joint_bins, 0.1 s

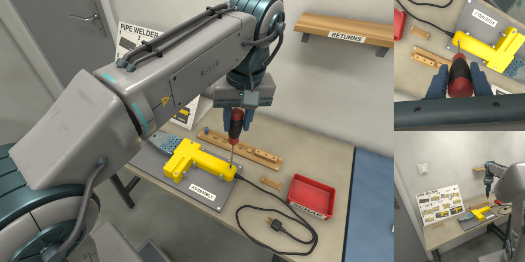R joints 27 8 26 79 -3 94 -44, 490 -31 221, 0 0 -100, -68 73 0, 32. Torso joints 253. Camera 192 -193 567, 49 46 -74, 67 -74 -3

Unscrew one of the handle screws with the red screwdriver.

131 127 130 129 128 127 83 53 128
